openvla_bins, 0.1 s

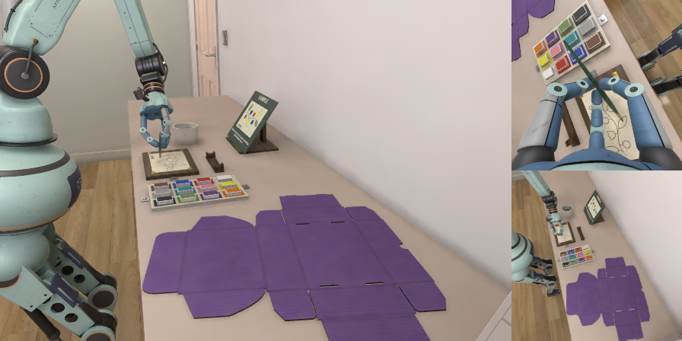R -269 -80 1130, 19 94 -29, -66 34 67, 10, tips 0 -13 146, 10 6 145, -12 7 147. Base. Camera 418, 0 -94 -35

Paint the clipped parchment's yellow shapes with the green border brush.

128 128 128 128 128 128 0 128 128 128 128 128 128 128 128 128 128 128 128
